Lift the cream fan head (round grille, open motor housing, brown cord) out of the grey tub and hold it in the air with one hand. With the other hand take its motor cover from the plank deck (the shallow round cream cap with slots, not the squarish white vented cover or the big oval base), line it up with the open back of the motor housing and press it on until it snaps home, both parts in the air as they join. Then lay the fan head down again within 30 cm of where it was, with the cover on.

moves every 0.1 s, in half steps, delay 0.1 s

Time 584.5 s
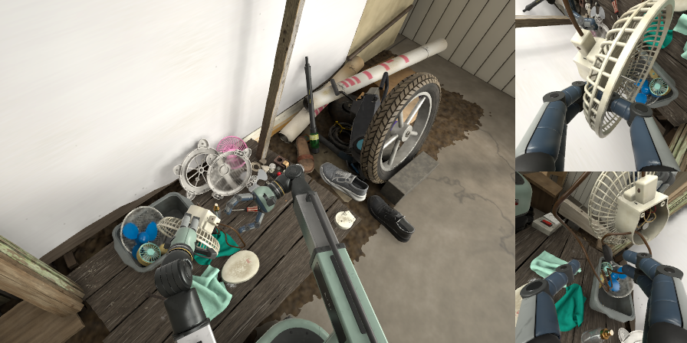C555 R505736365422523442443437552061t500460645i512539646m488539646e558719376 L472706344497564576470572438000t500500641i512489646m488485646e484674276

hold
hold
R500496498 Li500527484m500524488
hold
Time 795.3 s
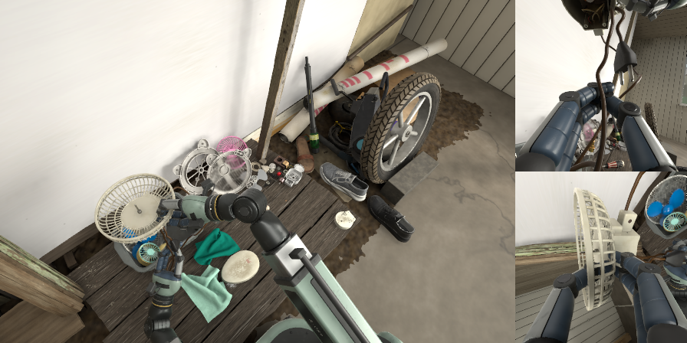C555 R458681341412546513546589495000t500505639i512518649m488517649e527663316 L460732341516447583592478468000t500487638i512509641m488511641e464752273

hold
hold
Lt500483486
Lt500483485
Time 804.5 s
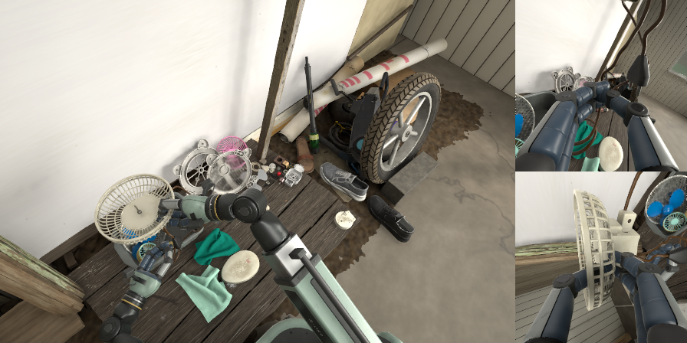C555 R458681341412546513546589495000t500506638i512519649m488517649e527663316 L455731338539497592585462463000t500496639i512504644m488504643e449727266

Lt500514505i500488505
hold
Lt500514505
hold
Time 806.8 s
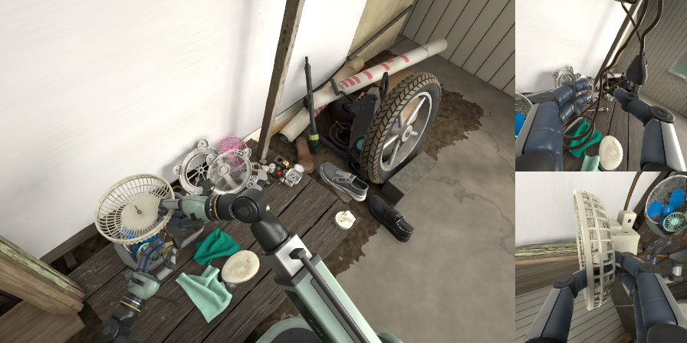C555 R458681341412546513546589495000t500506638i512519649m488517649e527663316 L454731337539497592585462463033t500526645i512476647m488476647e448727265

Li500501500
hold
Lm500501500
Lt500499500
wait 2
L503498505
L506498512
L509498523
L512498529
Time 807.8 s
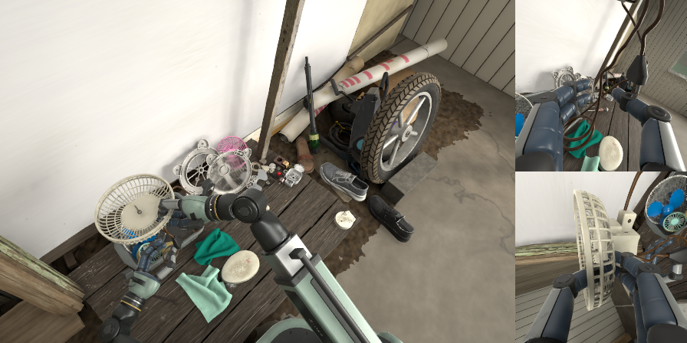C555 R458681341412546513546589495000t500506638i512519649m488517649e527663316 L455731339539497592585462463030t500524645i512477647m488477647e449727266

L513498534
L513496534
L512496529
L511496523
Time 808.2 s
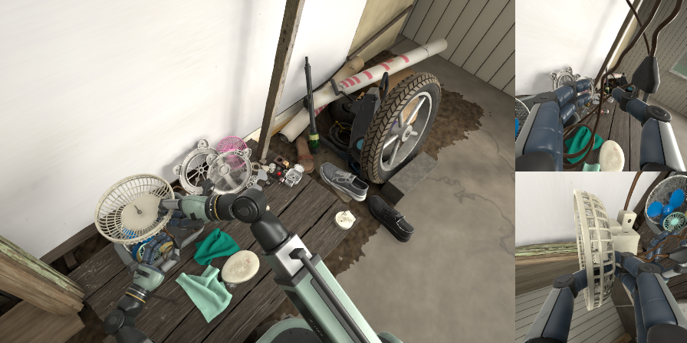C555 R458681341412546513546589495000t500506638i512519649m488517649e527663316 L457731344539497592585462463030t500524645i512477647m488477647e450727272

L505498513
hold
hold
hold
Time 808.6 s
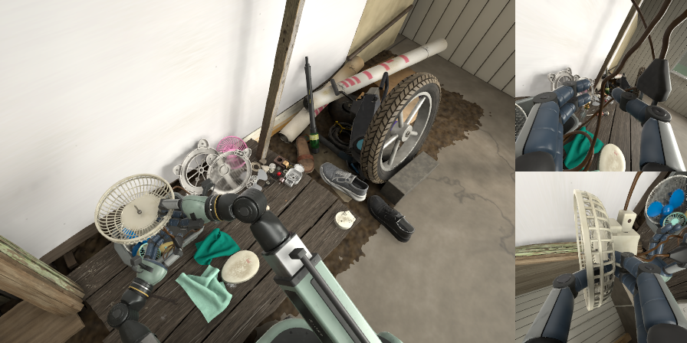C555 R458681341412546513546589495000t500506638i512519649m488517649e527663316 L458731347539497592585462463030t500524645i512477647m488477647e451727273

Lt500496501i500506500m500506500
hold
Lt500496500i500506499m500506499
Lt500494500i500506500m500506500
Lt500494500i500506500m500506500
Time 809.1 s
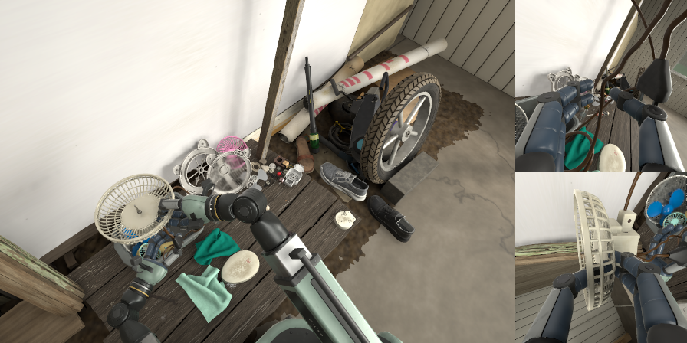C555 R458681341412546513546589495000t500506638i512519649m488517649e527663316 L458731347539497592585462463020t500520646i512483647m488483647e451727273

Lt500495500i500505500m500505500
Lt500495500i500506500m500506500
Lt500495500i500506500m500506500
Lt500495500i500506500m500506500
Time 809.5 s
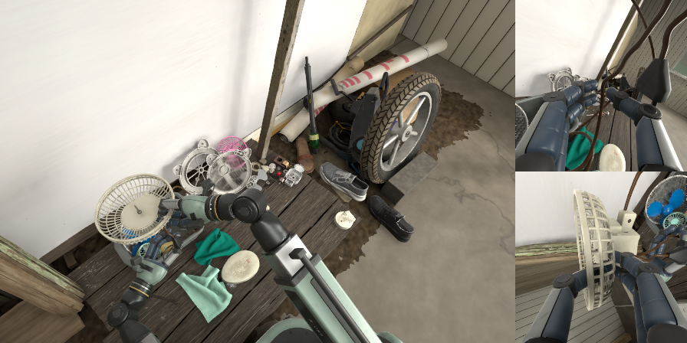C555 R458681341412546513546589495000t500506638i512519649m488517649e527663316 L458731347539497592585462463007t500513646i512489647m488489647e451727273

Lt500495500i500506500m500506500
Lt500495500
Lt500496498i500504498m500504498
Lt500485493i500512494m500512494
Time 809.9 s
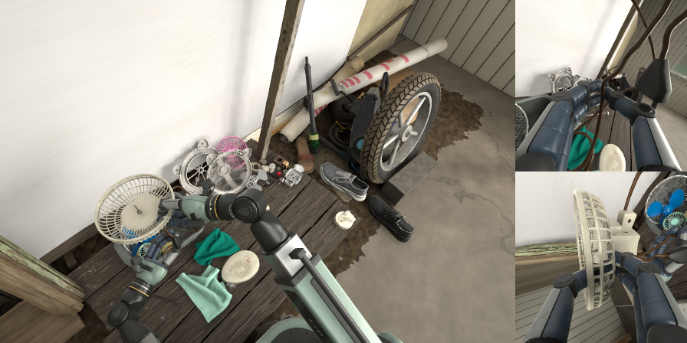C555 R458681341412546513546589495000t500506638i512519649m488517649e527663316 L458731347539497592585462463000t500508646i512495647m488495647e451727273

Lt500475484i500521488m500521488
Lt500468477i500526484m500527484
hold
Lt500474480m500523485
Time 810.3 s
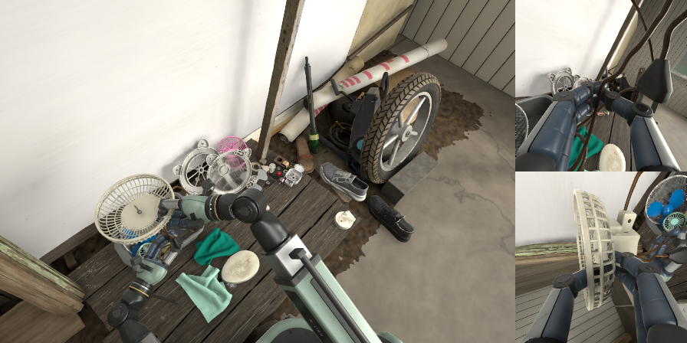C555 R458681341412546513546589495000t500506638i512519649m488517649e527663316 L458731347539497592585462463000t500498641i512502643m488504643e451727273

Lt500478483i500520487m500517488
Lm500517489
Li500520488
hold
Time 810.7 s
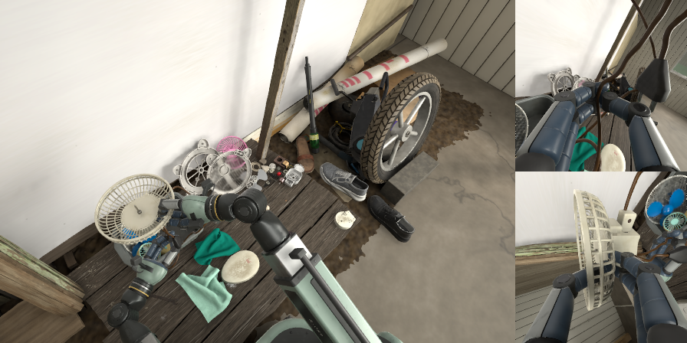C555 R458681341412546513546589495000t500506638i512519649m488517649e527663316 L458731347539497592585462463000t500496640i512503643m488506642e451727273

hold
hold
hold
Lt500478484i500520488m500517489
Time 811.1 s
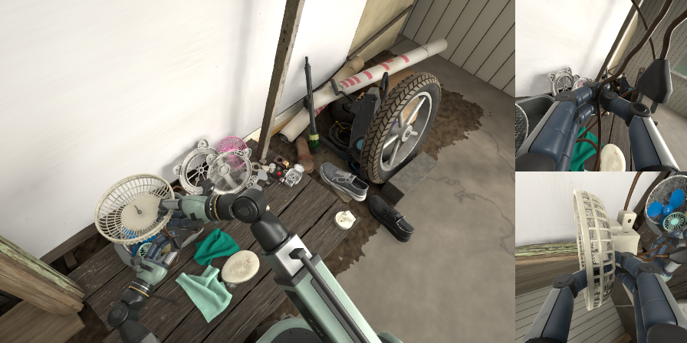C555 R458681341412546513546589495000t500506638i512519649m488517649e527663316 L458731347539497592585462463000t500496640i512504643m488507642e451727273

hold
Lt500478484i500520488m500518489
Lt500480486i500519489
Li500518489
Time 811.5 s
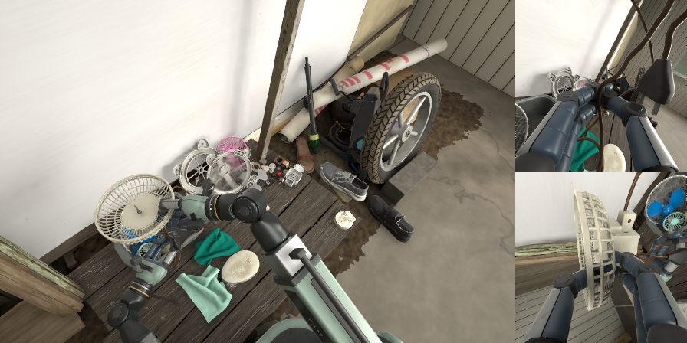C555 R458681341412546513546589495000t500506638i512519649m488517649e527663316 L458731347539497592585462463000t500492638i512508641m488510641e451727273

hold
hold
Lt500482486
hold
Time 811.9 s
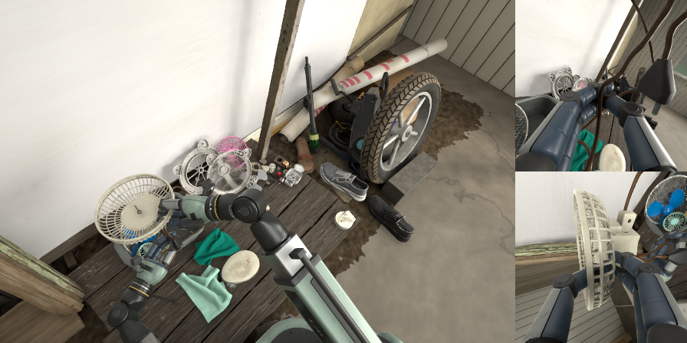C555 R458681341412546513546589495000t500506638i512519649m488517649e527663316 L458731347539497592585462463000t500490638i512509641m488510641e451727273

hold
Lt500482486
hold
R501496502495502503500 L502498500506498499500
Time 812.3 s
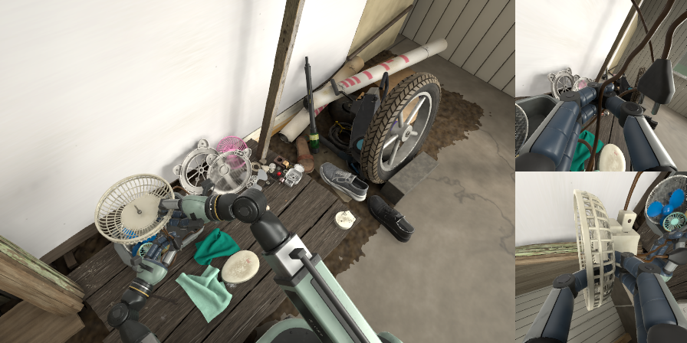C555 R458681341412546513546589495000t500506638i512519649m488517649e527663316 L458731347539497592585462463000t500490639i512509641m488510641e451727273

R502496509487504505500 L503498503513494499500
R505498515476506507500 L507498506521490497500t500482485
R508500520467506509500 L509498506530488497500
R507500522463508510500 L510498509534486496500
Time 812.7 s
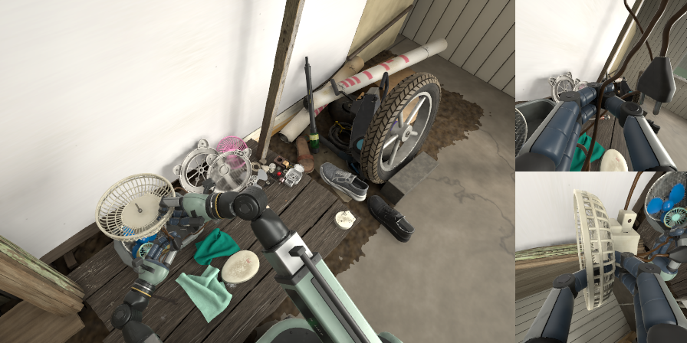C555 R458681343412546511544588485000t500506638i512518649m488517649e528663320 L459731348535488593586464463000t500489639i512509641m488510641e454732273

R509502525461510509500 L508498508536486496500
R507504524461510509500 L510498509536484496500
R509506525463510510500 L508498508536484496500t500483487
R506504520467508509500 L510498510536484494500
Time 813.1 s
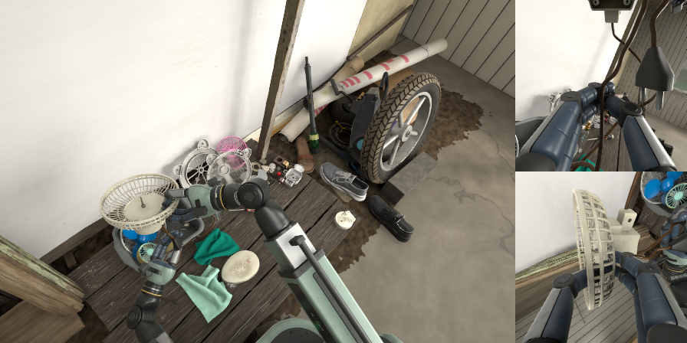C555 R459682347410544505538584461000t500506638i512518649m488517649e529665327 L460730349526467591588470464000t500489638i512511641m488510641e459742276

R507502514474506506500 L508498510536486494500
R504500507485502505500 L510500510536486496500t500483486
L510498509534484496500
L508498508530486497500
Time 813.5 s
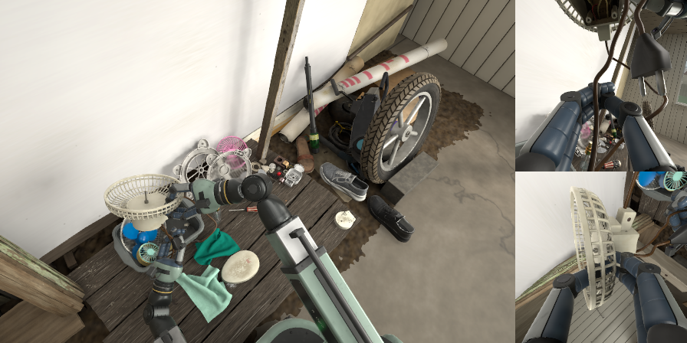C555 R460683349409542502535578448000t500507638i512518649m488517649e530667330 L462730351517447583591475466000t500489638i512511641m488510641e465752282

R500494500 L507498506523490497500
L503498505515494497500
hold
Lt500483485
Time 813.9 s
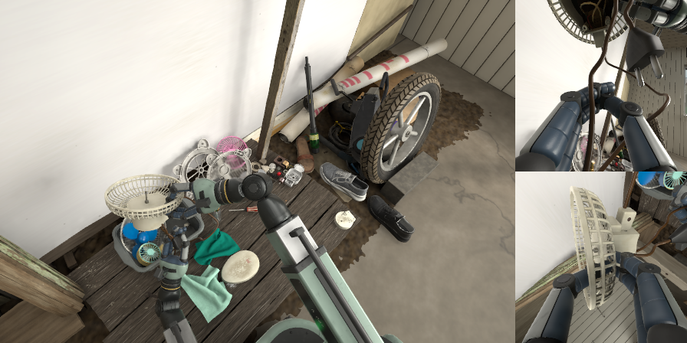C555 R460683350409541502535578448000t500507638i512518649m488517649e530667330 L462729352511436576592478468000t500489639i512511641m488510641e467756287

hold
Lt500483487
hold
hold
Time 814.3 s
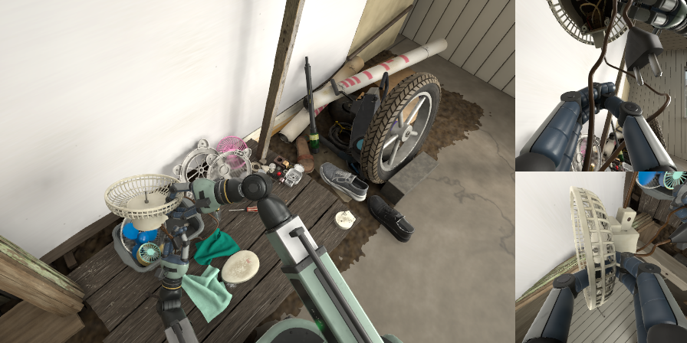C555 R460683350409541502535578448000t500507638i512518649m488517649e530667330 L462729352511436576592478468000t500489638i512511641m488510641e467756287

L500498498
Lt500483486
hold
hold
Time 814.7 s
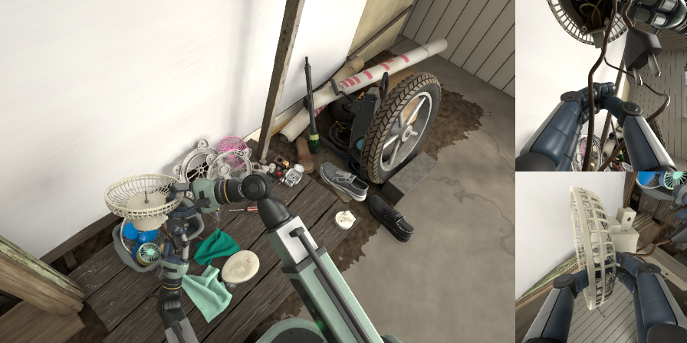C555 R460683350409541502535578448000t500507638i512518649m488517649e530667330 L463729352511436576592478468000t500489638i512511641m488510641e467756286

hold
hold
L500498500
Lt500483485
hold
Lt500483487
hold
hold
hold
Lt500483486
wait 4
Lt500483485
Lt500484486i500514490m500514490
Lt500494494i500501497m500501497
Lt500518506i500480504m500480504
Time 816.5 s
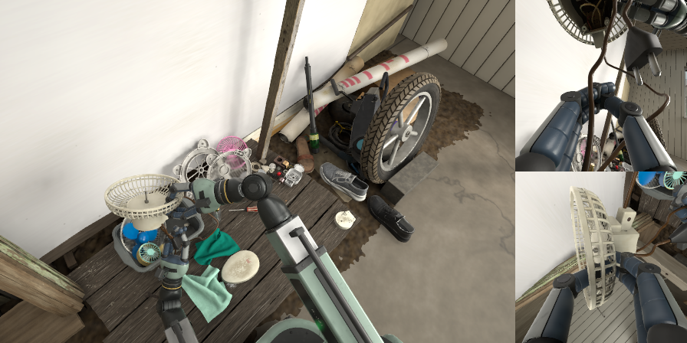C555 R460683350409541502535578448000t500507638i512518649m488517649e530667330 L463729352511436576592478468000t500489638i512511640m488511641e467756287

Lt500536508i500466506m500467506
Lt500537508i500470506m500470506
hold
Lt500524506i500479504m500479504
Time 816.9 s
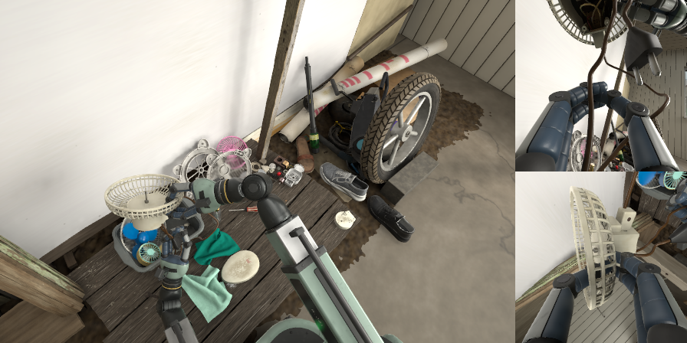C555 R460683350409541502535578448000t500507638i512518649m488517649e530667330 L463729352511436576592478468009t500514643i512487644m488487645e467756287

hold
Lt500501499
Lt500501498
Lt500500499
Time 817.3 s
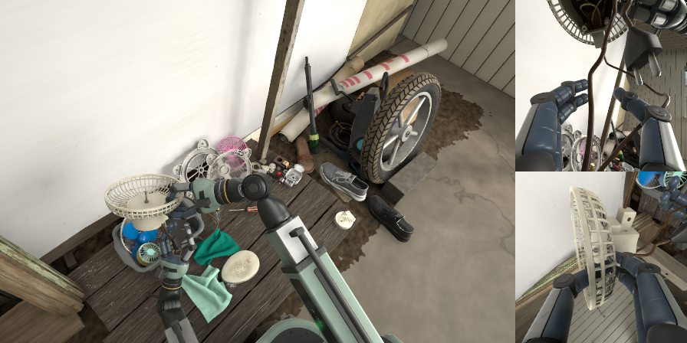C555 R460683350409541502535578448000t500507638i512518649m488517649e530667330 L463729352511436576592478468035t500526645i512474646m488474646e467756287

Lt500501500
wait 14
L497498497493502503500t500495500i500505500m500505500
L493500496487504503500
L488500491476506505500t500495500
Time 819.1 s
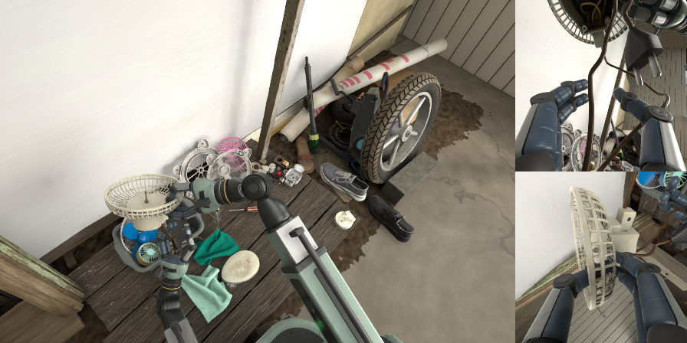C555 R460683350409541502535578448000t500507638i512518649m488517649e530667330 L462730351512439578592478468030t500524645i512477646m488477646e466755285

L486502489470510505500t500497499
L485502486466510506500t500486495i500510497m500511497
L487502487463510508500t500495499i500504499m500504499
L489500485463510508500t500488496i500510497m500510497
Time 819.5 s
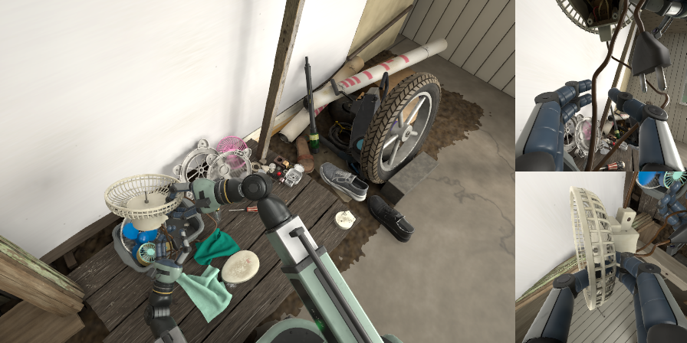C555 R460683350409541502535578448000t500507638i512518649m488517649e530667330 L460731350519456588591475467013t500514643i512484645m488484645e462747278

L493500484463510508500t500507503i500496502m500496502
L495500485464510506500
L496500483464510506500
L495500485464510506500
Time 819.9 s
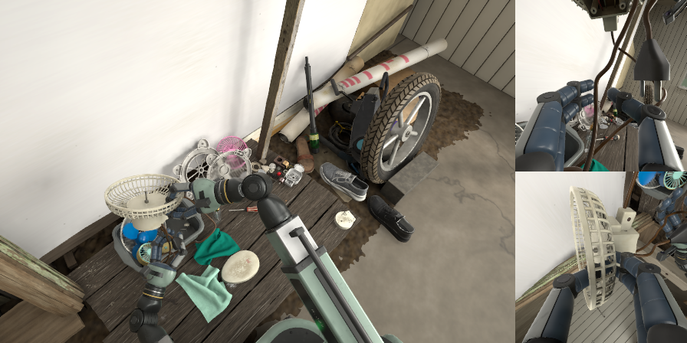C555 R460683350409541502535578448000t500507638i512518649m488517649e530667330 L459732347526478594590471468022t500520645i512481647m488481647e458737272

L493498484463510508500
L495498487470510507500
L496498489476506505500
hold
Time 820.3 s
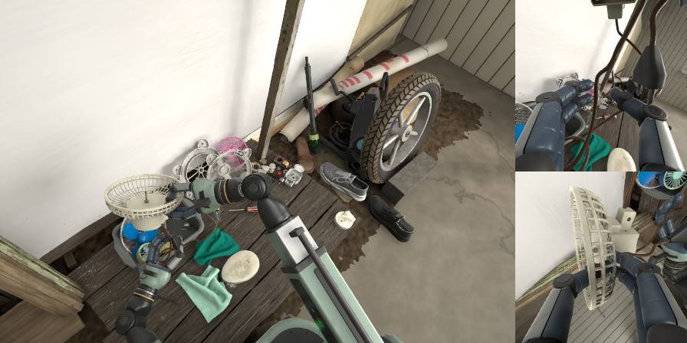C555 R460683350409541502535578448000t500507638i512518649m488517649e530667330 L458732345532497595590468469023t500521645i512480647m488481647e455727269

L500498498494502501500
hold
L500498500
hold
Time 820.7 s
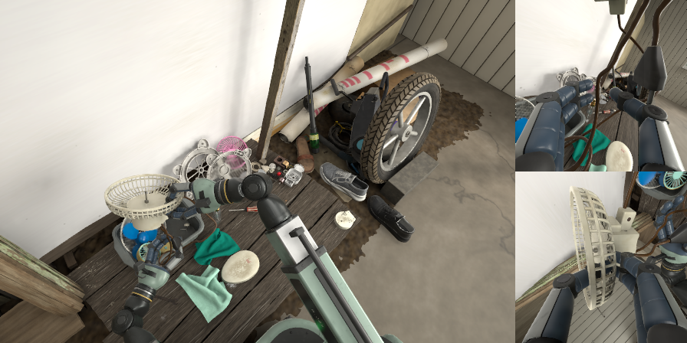C555 R460683350409541502535578448000t500507638i512518649m488517649e530667330 L458732344533500594589468469023t500521645i512480647m488481647e454726269

hold
hold
hold
hold
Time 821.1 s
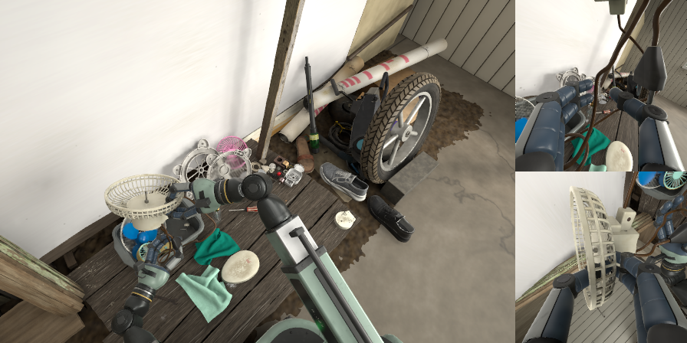C555 R460683350409541502535578448000t500507638i512518649m488517649e530667330 L458732344533500594589468469023t500521645i512480647m488481647e454726269

hold
hold
hold
hold
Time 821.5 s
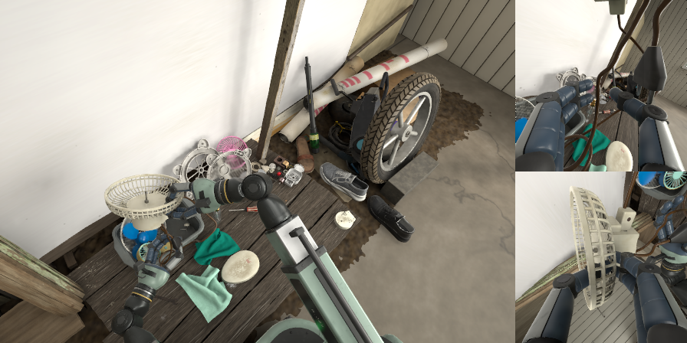C555 R460683350409541502535578448000t500507638i512518649m488517649e530667330 L458732344533500594589468469023t500521645i512480647m488481647e454726269

hold
hold
hold
hold
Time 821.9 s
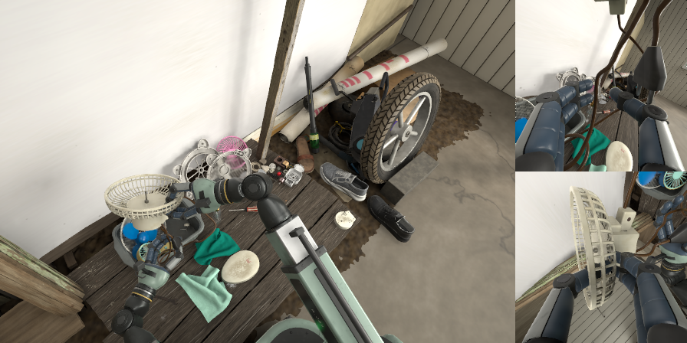C555 R460683350409541502535578448000t500507638i512518649m488517649e530667330 L458732344533500594589468469023t500521645i512480647m488481647e454726269

hold
Rt500521483
L496498499t500495500i500505500m500505500
L490500500
L488500499t500495500i500505500m500506500
Lt500495500i500505500m500506500
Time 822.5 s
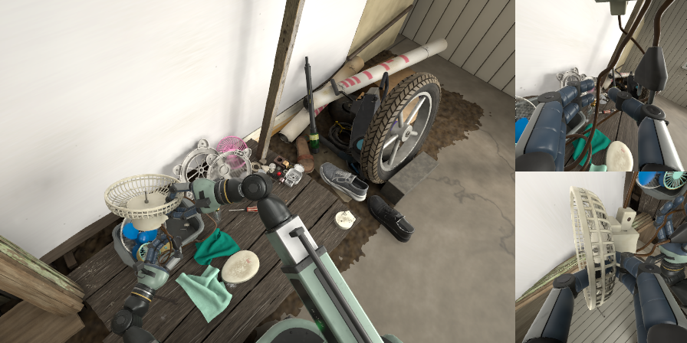C555 R460683350409541502535578448000t500506638i512518649m488517649e530667330 L457733344533500594589468469015t500517646i512484647m488484647e453726269

L496498499t500495500i500505500m500506500
Lt500495500i500506500m500506500
Lt500495500i500506500m500506500
Lt500495500i500506500m500506500
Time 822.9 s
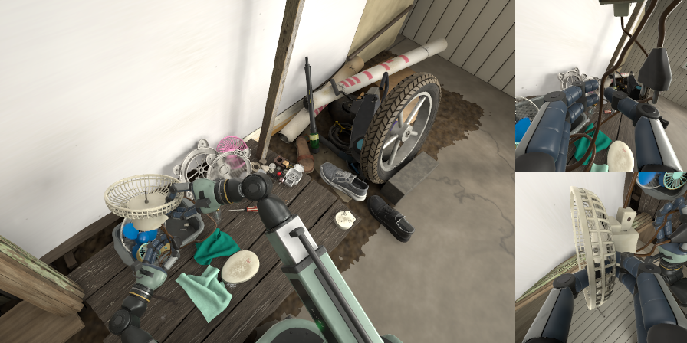C555 R460683350409541502535578448000t500506638i512518649m488517649e530667330 L456733344533500594589468469003t500511646i512490647m488491647e453726269

Lt500495500i500505500
Lt500492496i500507497m500507497
Lt500480489i500517492m500517492
Lt500470479i500525485m500526485
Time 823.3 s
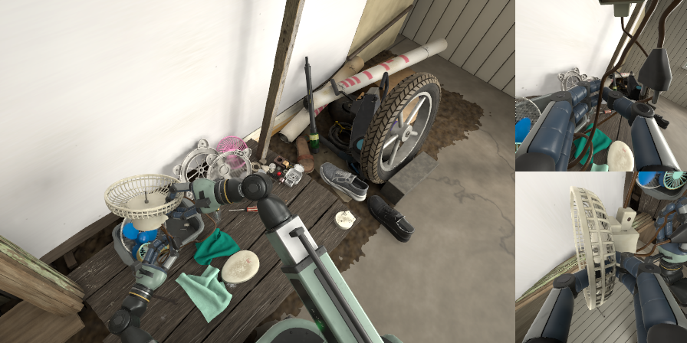C555 R460683350409541502535578448000t500506638i512518649m488517649e530667330 L456733344533500594589468469000t500505644i512496646m488497646e453726269

Lt500471478i500525484m500525484
Lt500474481i500523486
hold
Lt500476482i500521487m500520487
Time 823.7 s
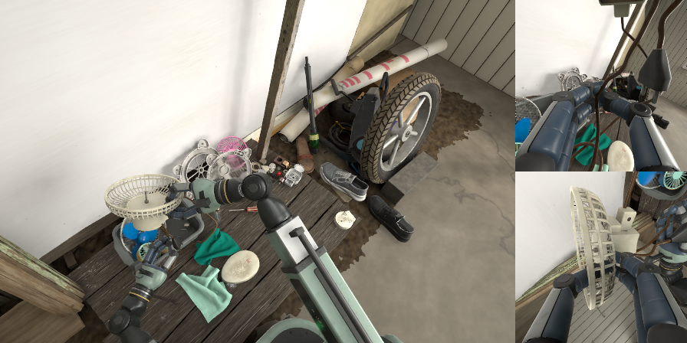C555 R460683350409542502535578448000t500506638i512518649m488517649e530667330 L456733344533500594589468469000t500498641i512501643m488503643e453726269

hold
hold
hold
hold
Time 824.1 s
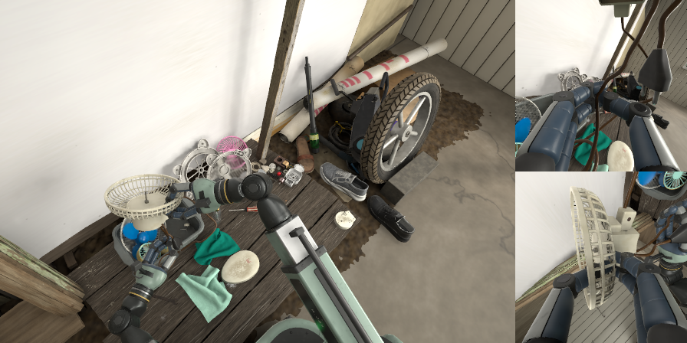C555 R460683350409542502535578448000t500506638i512518649m488517649e530667330 L456733344533500594589468469000t500498641i512501643m488503643e453726269

hold
hold
hold
hold
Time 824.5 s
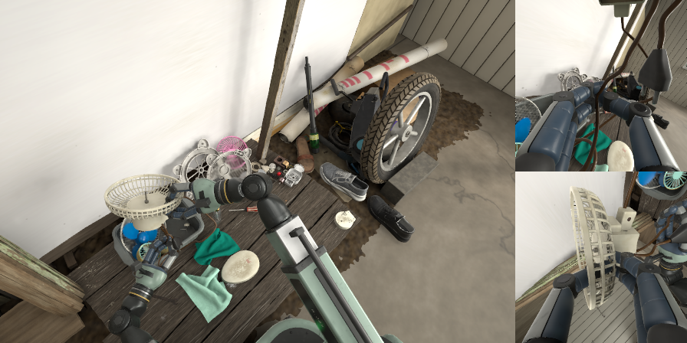C555 R460683350409542502535578448000t500506638i512518649m488517649e530667330 L456733344533500594589468469000t500498641i512501643m488503643e453726269

hold
hold
hold
hold
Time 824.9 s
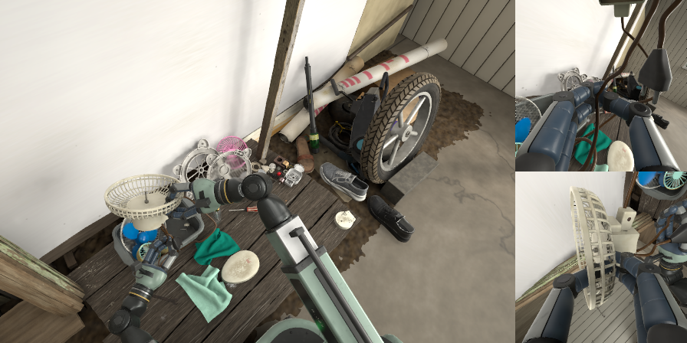C555 R460683350409542502535578448000t500506638i512518649m488517649e530667330 L456733344533500594589468469000t500498641i512501643m488503643e453726269

L503498503506498499500
L505498505515496497500
L508500508524494495500
L510500510530492495500
L514500511534490494500
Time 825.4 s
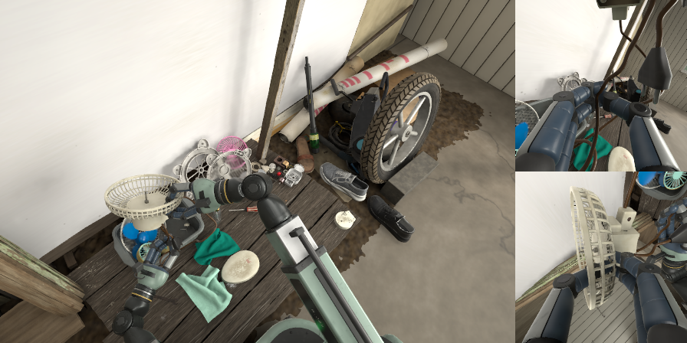C555 R460683350409542502535578448000t500506638i512518649m488517649e530667330 L457733345530490595590469468000t500498641i512501643m488503643e455732270

L513500513536488494500
L513500513536488494500
L513502513537490492500
L513504513537490492500
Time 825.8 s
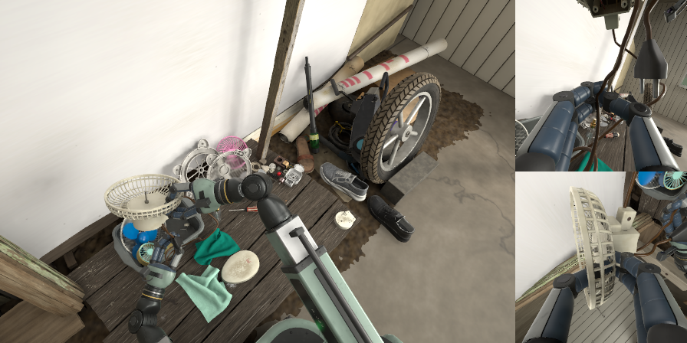C555 R460683350409542502535578448000t500506638i512518649m488517649e530667330 L459732348523468592591473468000t500498641i512501643m488504643e460743275

L515506516539490493500
L517508516538490494500
L515508516536490494500
Rt500521482i500467483m500465482 L513508513530490495500
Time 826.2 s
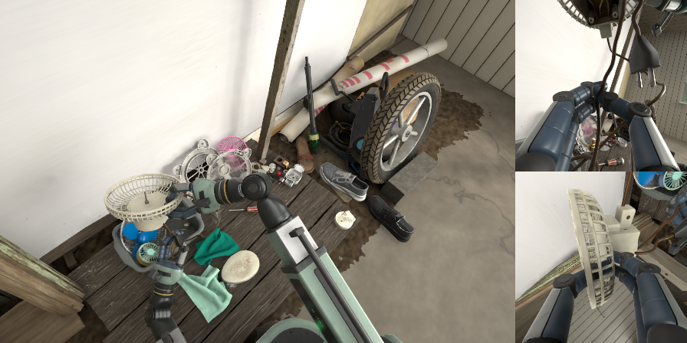C555 R460684350409542502535578448000t500506638i512518649m488518650e530667330 L462733350516447583591476467000t500498641i512501643m488505642e465755282

L510506510524492495500
L507504506
Lm500517489
hold
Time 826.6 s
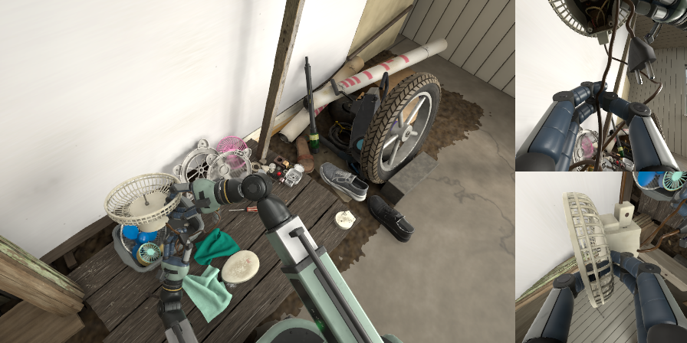C555 R460684350409542502535578449000t500506639i512517649m488520650e530667330 L463733352511436576592478468000t500497640i512501644m488506642e468760287

L502502500
hold
hold
Ri500468484m500463480 L501508502
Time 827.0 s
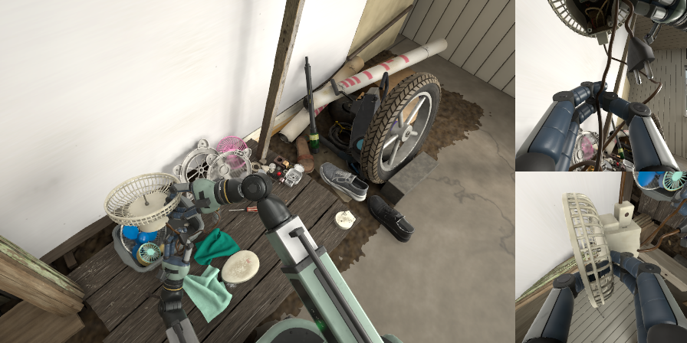C555 R460684350409542502535578449000t500506639i512517649m488520650e530667330 L463733352511436576592478468000t500497640i512501644m488506642e468760287

L503514505
L505518505
L505520505
Rm500466483 Lt500480485i500517490
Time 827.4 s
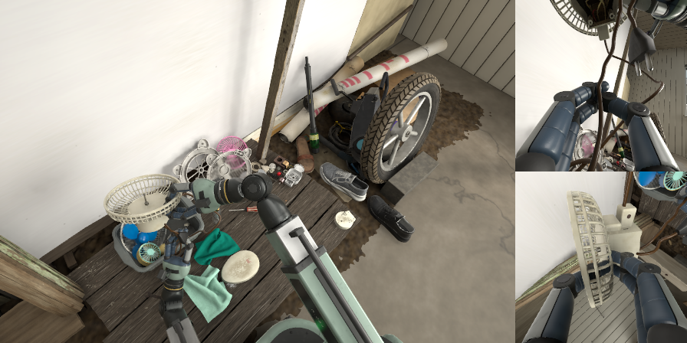C555 R460683349409541502535578449000t500506638i512518649m488517649e530666330 L463736353511436576592478468000t500494639i512505641m488508641e468762288

Lt500481485i500516490
Lt500481485i500518490m500516490
Lt500482487i500518489m500517489
hold
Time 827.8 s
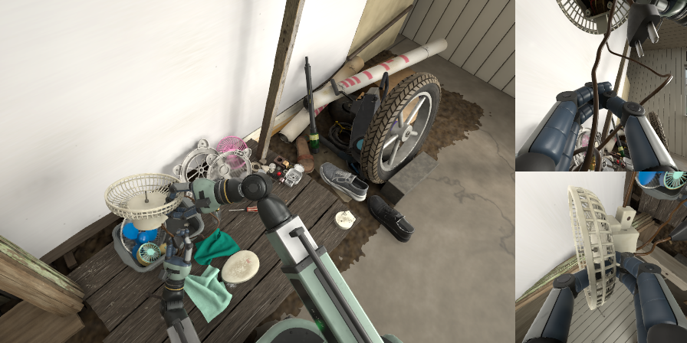C555 R460683350409541502535578448000t500507638i512518649m488518649e530667330 L464737353511436576592478468000t500491637i512507641m488509641e468763288

Lt500481487i500518489
hold
hold
Lt500481485i500518488m500517489
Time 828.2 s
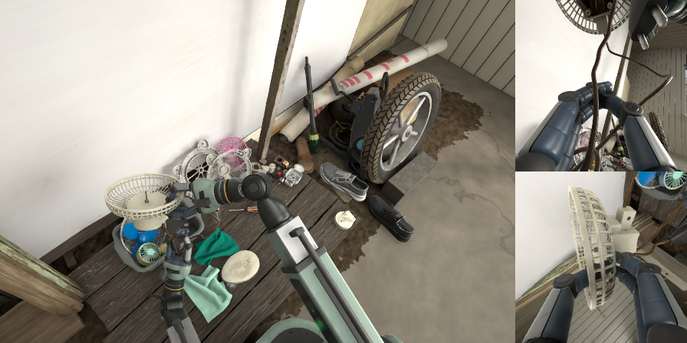C555 R460683350409541502535578448000t500507638i512518649m488518649e530667330 L464737353511436576592478468000t500490639i512507642m488509641e468763288

hold
Li500518488
hold
hold
